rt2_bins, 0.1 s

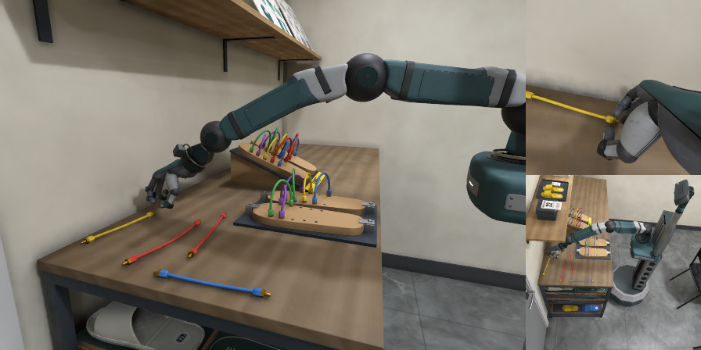R 818 308 31, 8 42 -91, 99 -16 1, 13, tips 17 27 107, 17 67 108, 6 43 74. Base. Camera 219 822 307, 48 -84 -25, -87 -50 1

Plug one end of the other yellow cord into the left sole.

0 135 128 124 135 127 122 220 128 128 128 128 128 128 128 128 128 128 128 128
